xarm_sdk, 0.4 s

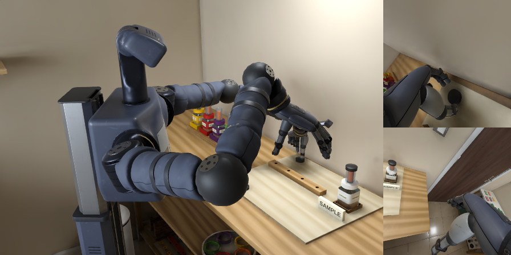R 486 -148 389, 0 0 -100, 100 0 0, 96, tips 15 -12 123, 21 106 124, 4 106 125, -13 107 122, -28 104 102. L 607 528 47, 0 1 -100, -1 -100 -1, 51, tips 15 -13 124, 24 -80 125, 6 -80 125, -9 -40 66, -22 -39 60. Base. Camera 323 -1098 857, -10 92 -39, 99 9 -5
right.set_servo_cartesian([486.3, -148.2, 388.8, -180.0, 0.0, 90.0])
right.set_gripper_position(850)
right.move_thumb(14.9, -12.0, 123.1)
right.move_index(21.1, 105.6, 124.2)
right.move_middle(4.0, 106.3, 125.3)
right.move_ring(-12.5, 106.7, 121.6)
right.move_little(-28.1, 104.4, 102.2)
left.set_servo_cartesian([607.3, 527.6, 47.3, -179.5, -0.2, -0.5])
left.set_gripper_position(455)
left.move_thumb(15.2, -13.3, 124.1)
left.move_index(23.7, -79.7, 125.0)
left.move_middle(6.1, -79.7, 125.2)
left.move_ring(-9.4, -39.9, 65.7)
left.move_little(-21.5, -39.2, 59.6)
base.move(0.0, 0.0, 0.0)

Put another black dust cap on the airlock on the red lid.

right.set_servo_cartesian([486.4, -148.6, 388.9, -180.0, 0.0, 90.0])
left.set_servo_cartesian([605.3, 527.0, 35.9, -179.4, -0.3, -0.6])
left.set_gripper_position(363)
left.move_thumb(15.2, -18.3, 124.0)
left.move_index(23.7, -74.7, 125.0)
left.move_middle(6.1, -74.7, 125.2)
left.move_ring(-9.4, -39.9, 65.8)
left.move_little(-21.4, -39.2, 59.7)
